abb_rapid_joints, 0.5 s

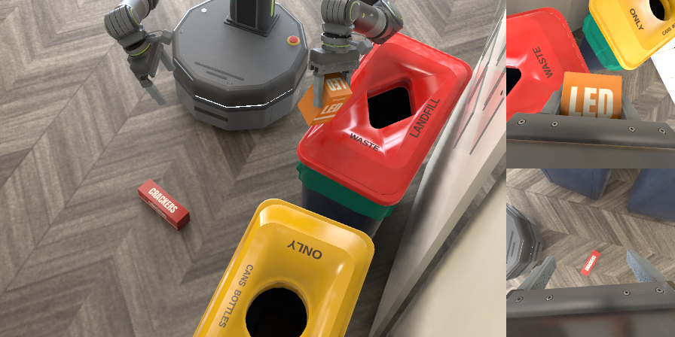R joints 66 -10 59 30 -113 108, 618 72 692, -8 40 -91, 95 30 5, 110. L joints 40 61 100 49 -107 66, 576 494 798, 49 19 -85, 74 -61 28, 64. Torso joints 387. Camera 1461 661 1867, -50 -20 -84, -40 91 2
T_ROB_R: MoveAbsJ [65.8,-10.2,58.9,29.8,-112.8,108.0], vmax, fine, tool0;
T_ROB_R: g_MoveTo 110.0;
T_ROB_L: MoveAbsJ [40.2,60.7,99.7,49.3,-107.1,66.2], vmax, fine, tool0;
T_ROB_L: g_MoveTo 64.1;
Set_torso [387.3];

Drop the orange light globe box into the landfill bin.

T_ROB_R: MoveAbsJ [65.9,-10.1,58.6,29.8,-112.7,107.9], vmax, fine, tool0;
T_ROB_L: MoveAbsJ [26.7,78.8,106.2,55.0,-107.4,84.0], vmax, fine, tool0;
T_ROB_L: g_MoveTo 61.6;
